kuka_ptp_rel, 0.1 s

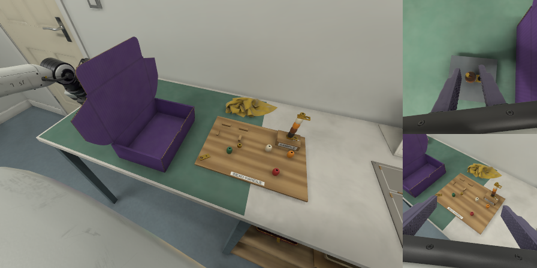R joints 72 62 -20 134 -82 89 35, 397 -168 428, 57 52 -64, 61 -78 -9, 128. L joints 63 89 -77 83 -96 49 17, 474 641 99, 43 15 -89, 33 -94 0, 35. Torso joints 387. Base. Head 27 47. Camera 141 36 555, 61 31 -73, 45 -89 0

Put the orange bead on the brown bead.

L: PTP_REL {A1 1.37, A2 0.71, A3 1.89, A4 0.73, A5 0.08, A6 3.25, A7 -0.39}
